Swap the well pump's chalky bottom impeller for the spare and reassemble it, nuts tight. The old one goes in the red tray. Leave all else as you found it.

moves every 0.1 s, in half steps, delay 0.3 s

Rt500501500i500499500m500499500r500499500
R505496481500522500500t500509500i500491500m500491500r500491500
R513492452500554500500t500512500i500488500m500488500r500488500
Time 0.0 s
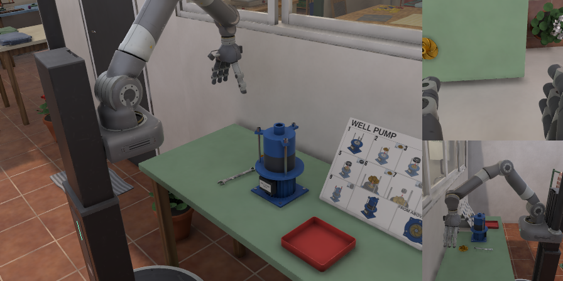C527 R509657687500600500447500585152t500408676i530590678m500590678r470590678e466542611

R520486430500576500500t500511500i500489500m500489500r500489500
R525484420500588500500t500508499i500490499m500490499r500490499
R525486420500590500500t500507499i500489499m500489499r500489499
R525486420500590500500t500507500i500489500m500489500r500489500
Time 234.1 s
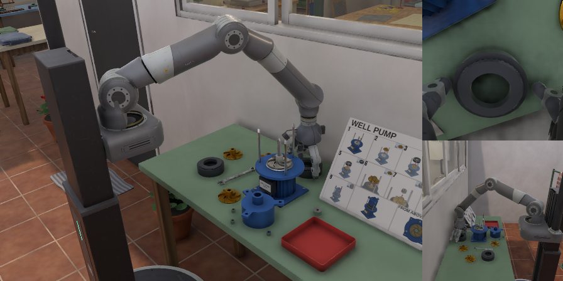C527 R578717607500600500480500598123t500425676i530613667m500572678r470616664e509580583

R500494498i500505496
R500476500i500505496r500505496
R498460500i500505495r500504496
R498468500i500504496
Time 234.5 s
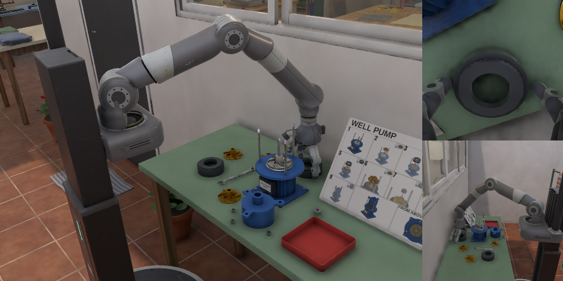C527 R578716607500600500480500598123t500425676i530620661m500572678r470621660e509580583

R500488500i500504496
hold
hold
R498470498500498500500t500504500i500504496m500496500
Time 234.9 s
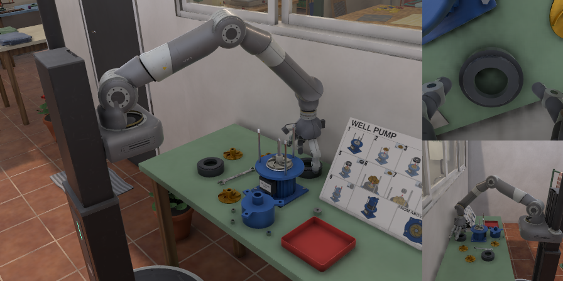C527 R577710607501600500480500598123t500425676i530620661m500572678r470624657e507576582

R495438497500494500500t500512500m500488500
R488416490500492500500
R481412482500492502500t500510500m500488500
R476410475500492502500t500506500m500488500
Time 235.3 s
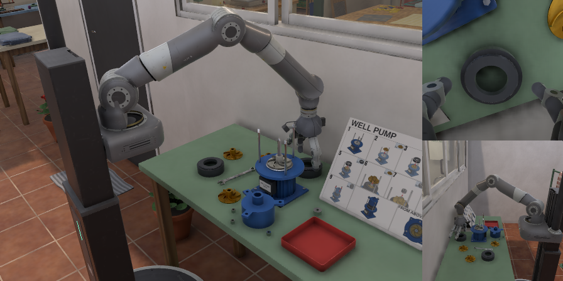C527 R577704607501600500478500598117t500428676i530620661m500568678r470625657e505571581

R469414468500490502500t500504500m500488500
R462418463500490502500t500505500m500488500
R458422458500492502500t500508500m500488500
R455428454498492502500t500509500m500488500
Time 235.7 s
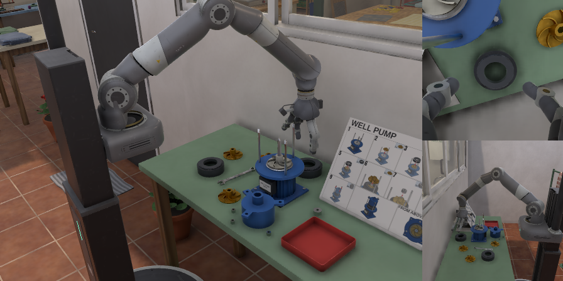C527 R572684602501600500471500596092t500438676i530620661m500553678r470625657e497556576

R452432450498490502500t500510500m500488500
R450434449500490502500t500509500m500488500
R448436447500490502500t500511500m500489500
R446440445498492502500t500512500m500495500
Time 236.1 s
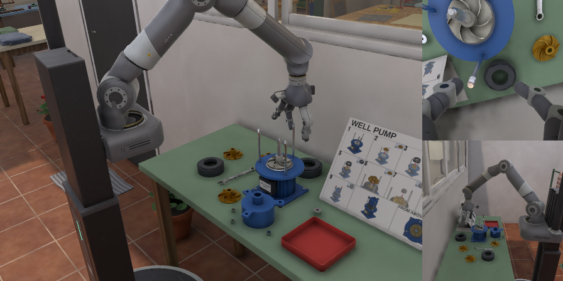C527 R562668592501600500464500593070t500446676i530620661m500540678r470625657e485541569

R446450447498492502500t500512500m500496500
R455474456500492502500t500512500
R469498466t500508500m500499500
R483508482498498502500t500503499i500504496m500494499r500498502
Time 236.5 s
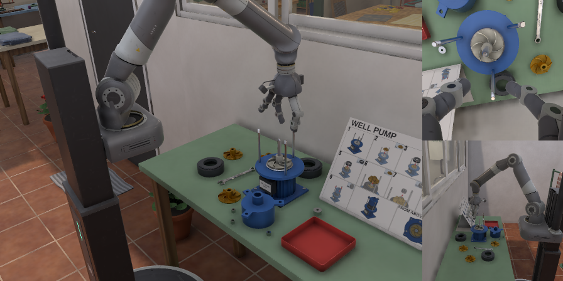C527 R549654579501600500457500590047t500459676i530620661m500530678r470625657e470530563

R495504495t500504500i500505496m500499500r500500501
Rt500503499m500496499
Rt500508498i500502498m500491497r500495504
R500506500t500501500i500504497m500501500r500499500
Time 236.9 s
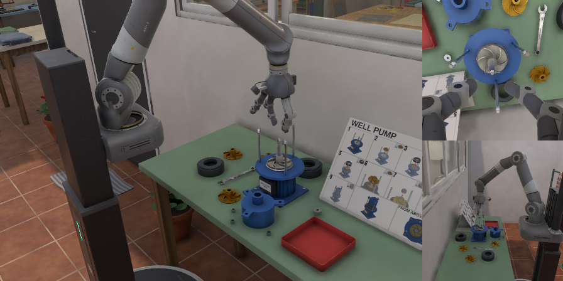C527 R546655576500600500455500590038t500465676i530620661m500527678r470625657e467528561

R500532500t500502500i500504496m500504501r500503498
R500560500t500500501i500505496r500503497
R502576500i500504496r500505496
R502578500i500503497r500503497
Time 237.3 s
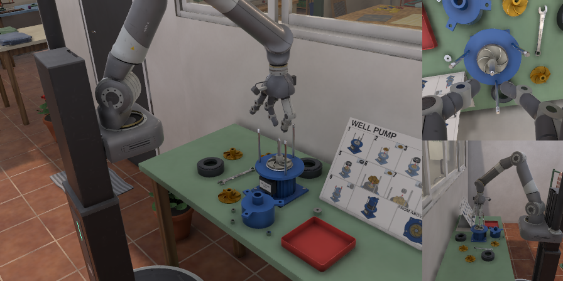C527 R546660576500600500455500590034t500469675i530622660m500526678r470621660e468529561

R498578500i500501499
R498576498r500501499
R500564498
R500548500
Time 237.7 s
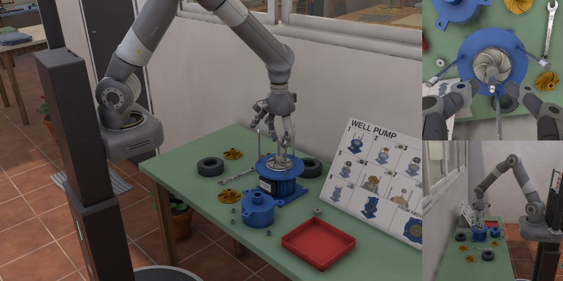C527 R546677576500600500456500590036t500469676i530625657m500528678r470624657e478536561

R500526502
R498508500
hold
hold
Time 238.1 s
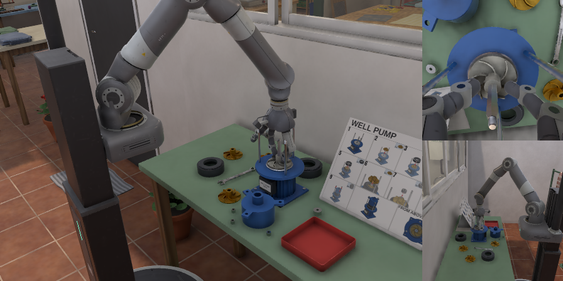C527 R546686576500600500456500590036t500469676i530625657m500528678r470625657e485541562

Rt500504500m500496500
Rt500512500m500488500
Rt500506500m500495500
Rt500505499i500498502m500493498r500498502
Rt500508497i500493506m500488495r500493506
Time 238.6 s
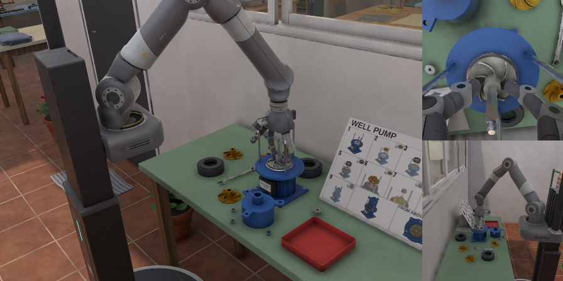C527 R546686575500600500456500590033t500471676i530625657m500527678r470625657e484541562

Rt500511496m500483493
Ri500492506m500484494r500492506
Ri500492506r500492506
Ri500492506r500492506
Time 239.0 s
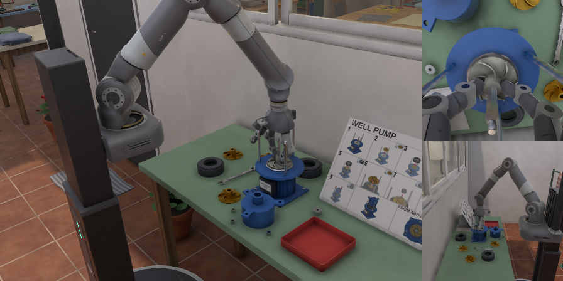C527 R546686575500600500456500590021t500476675i530621660m500520677r470621660e484541562

Ri500492505r500492505
Ri500492505r500492505
R500496500i500492505r500492505
R500484500i500492505m500485495r500492505
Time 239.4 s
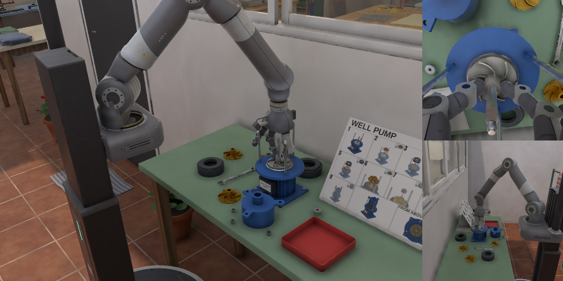C527 R546686575500600500456500590020t500477675i530612667m500520677r470612667e484541562

R500468500i500492504r500492505
R500454500
R500446500
R500444500t500511496i500496502
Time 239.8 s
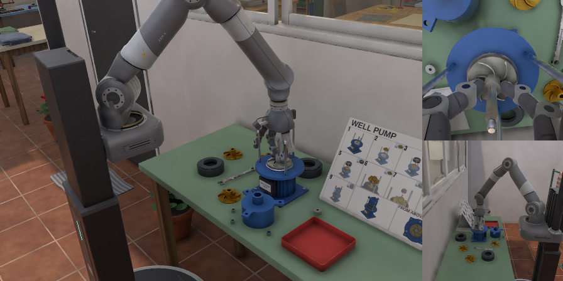C527 R546683575500600500455500590020t500477675i530601674m500520677r470601673e482539561

R500444500
R500446500
R500444500
R500440500
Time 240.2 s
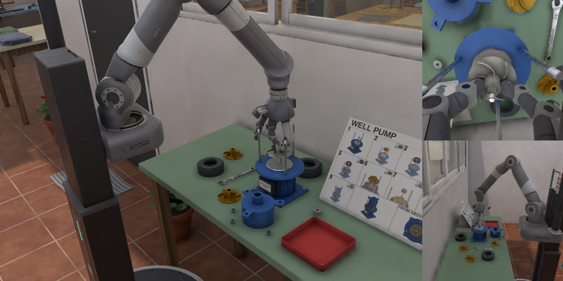C527 R546671576501600500455501590020t500477675i530596676m500520677r470598675e475534561

R500436498
R503426490500502502500
R508422473500504502500
R516446443500506500500
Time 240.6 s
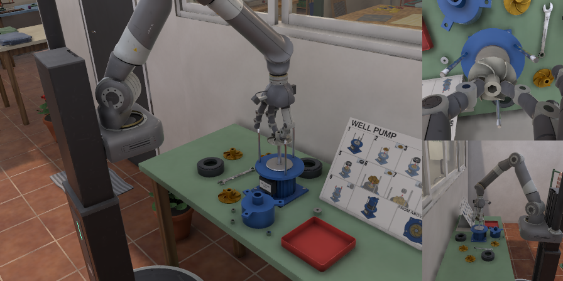C527 R546660575501600500455500590020t500477675i530595677m500520677r470598675e468529561

R522480416500506500500
R525504404500506502500
R525514406500508500500
R523522406500508500500
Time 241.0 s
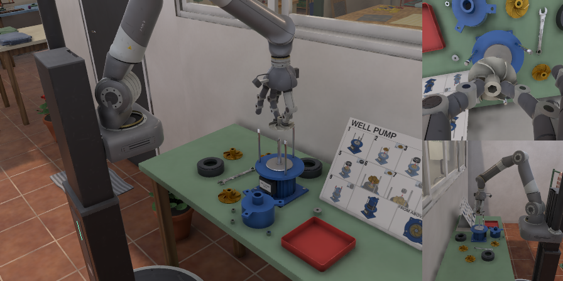C527 R548647567501600500458500591020t500477675i530595677m500520677r470598675e464527558

R523526408500506500500
R523530408500506500500
R523532410500506498500
R520536414498508498500
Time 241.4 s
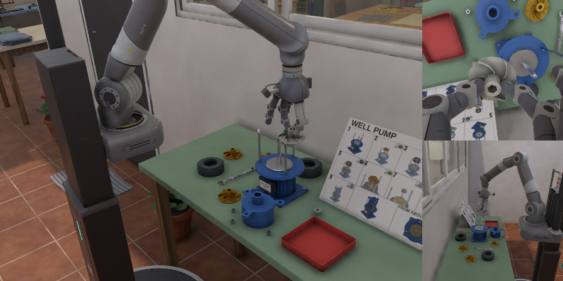C527 R554651546500600500463499593020t500477675i530595677m500520677r470598675e470532550

R520542416498508498500
R521550418500506498500
R519556423500506498500
R516564431500506500500
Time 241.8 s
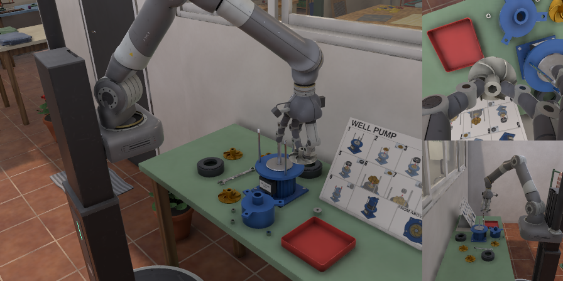C527 R559659526500600500468500595020t500477675i530595677m500520677r470598675e478539542

R516572439500506500500
R515582447498508498500
R512586458498508498500
R508588469500506498500
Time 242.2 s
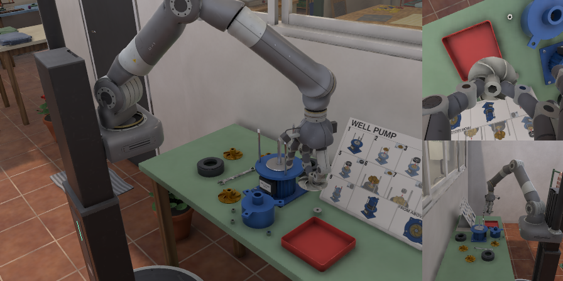C527 R563672510499600501472499596020t500477675i530595677m500520677r470598675e486550533

R505590479500506498500
R502582488498506498500
R502564498498504498500
R500534502
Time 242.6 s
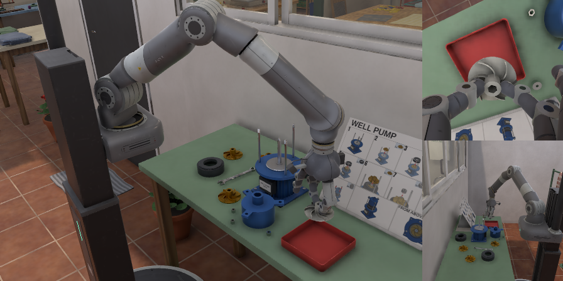C527 R565695500499600501478499598020t500477675i530595677m500520677r470598675e494563527

hold
hold
hold
hold
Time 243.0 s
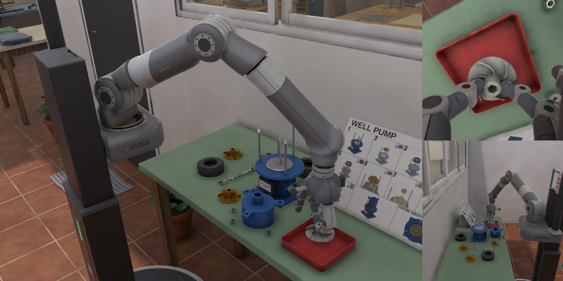C527 R566704499499600500480500598020t500477675i530595677m500520677r470598675e497569526

hold
R493514497
R489530495
R491544495
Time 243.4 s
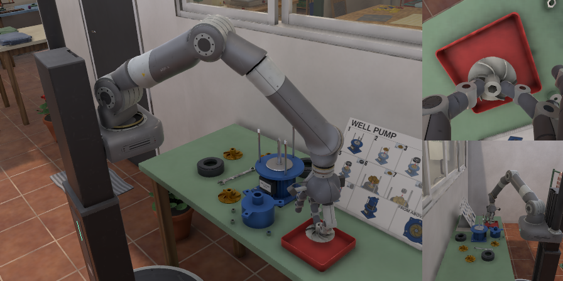C527 R566704499500600500480500598020t500477675i530595677m500520677r470598675e497569526

R498544498
R498534502
R500518502
R498510500
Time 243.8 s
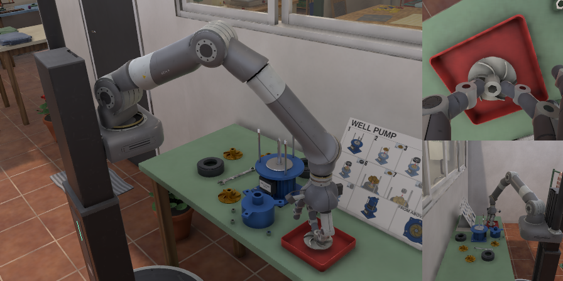C527 R564714499500600500480500598020t500477675i530595677m500520677r470599675e499574524

hold
hold
hold
R500498500500500500500
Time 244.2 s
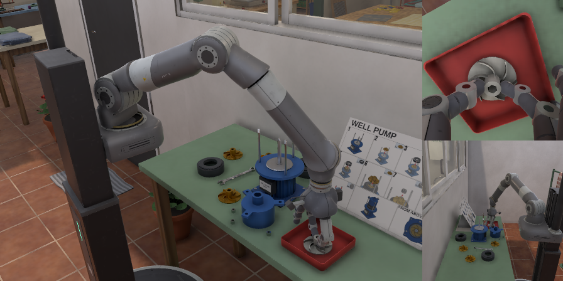C527 R564715499500600502480498598020t500477675i530595677m500520677r470602674e499576522

hold
hold
hold
hold
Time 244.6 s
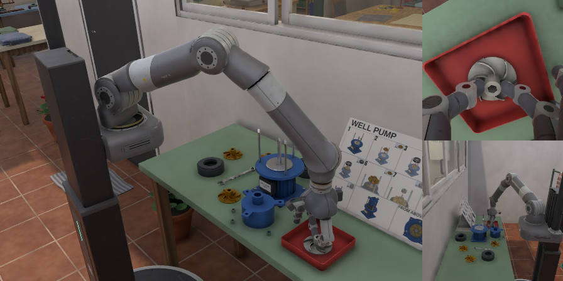C527 R564715498500600503480497598020t500477675i530595677m500520677r470599675e498576521

hold
hold
R500498500500500500500
hold
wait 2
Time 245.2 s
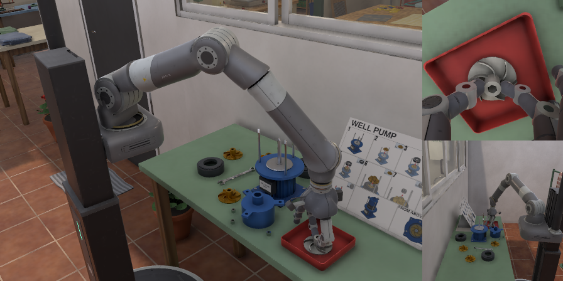C527 R564714499500600503480497598020t500477675i530595677m500520677r470599675e498576521

Rt500510497r500500499
R500502502498500500500t500505499m500493498r500499500
R498504502496500501500t500499500m500501500r500500501
R498504502494500501500t500498500m500502500r500498501
R498504502t500497500m500503500r500498501
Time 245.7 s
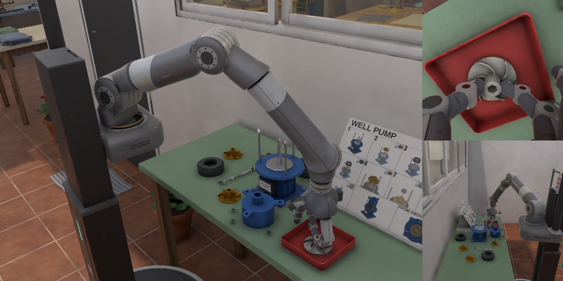C527 R564714498500600503480497598020t500477675i530595677m500520677r470599675e499576522

Rt500496500m500503500
Rt500495500i500510495m500505500r500505497
Ri500517491r500513492
Ri500521487m500504500r500515490
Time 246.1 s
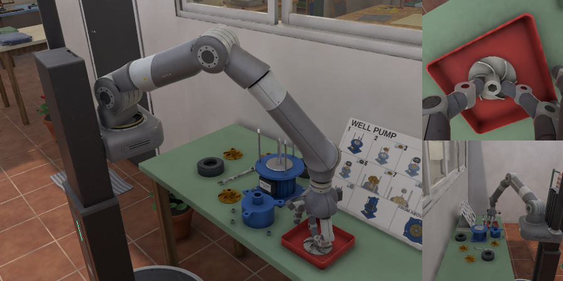C527 R564715499500600501480499598025t500474676i530595677m500523678r470601674e499575523

Ri500519487m500502500r500524482
Rt500499500r500520483
Rt500499500i500509493r500512490
Rr500501499
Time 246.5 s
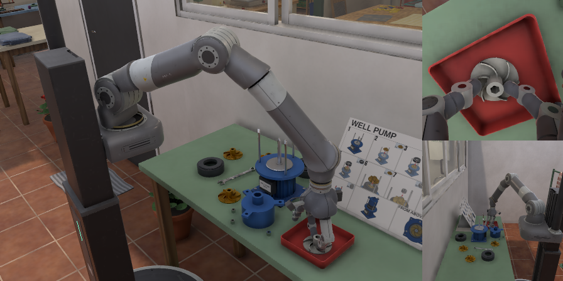C527 R564715499500600501480499598034t500470676i530612667m500528678r470613667e499576523

R500480500i500503497r500497502
R500448500t500499500
R500418502r500499501
R497402505i500504497
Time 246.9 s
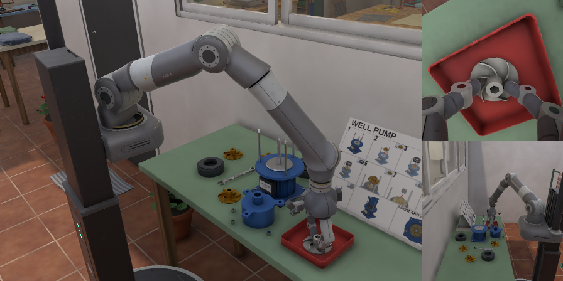C527 R564715499500600500480500598035t500470676i530623659m500528678r470627655e499574524

R497396510
R496396517i500503497
R498398527i500501499
R495400537
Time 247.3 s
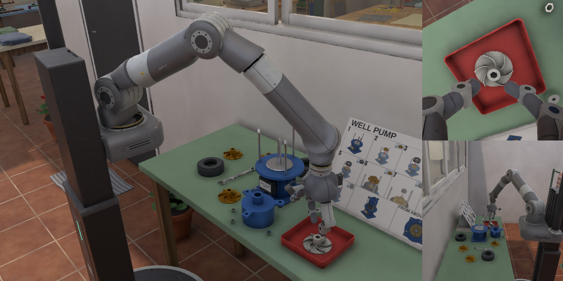C527 R564696499500600500480501598036t500469676i530623659m500528678r470625656e492561527

R493406548
R490414560
R490424572
R488434583
